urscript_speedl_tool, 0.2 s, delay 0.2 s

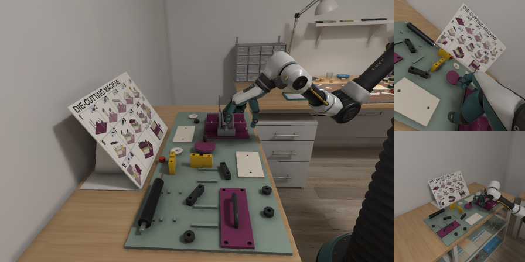R 137 335 732, -7 100 2, -99 -7 9, 66, tips 15 6 124, 23 88 126, 6 88 126, -10 40 66, -22 39 59. Base. Camera 455, -2 44 90, 100 4 0

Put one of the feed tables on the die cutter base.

speedl(in_tool([0.149, -0.041, 0.092, 0.15, 0.02, -0.01]), a=5)
rq_move(79)
set_thumb([0.000, 0.000, 0.000])
set_index([0.000, 0.000, 0.000])
set_middle([0.000, 0.000, 0.000])
set_ring([0.000, 0.000, 0.000])
set_little([0.000, 0.000, 0.000])
set_base([0.000, 0.000, 0.00])
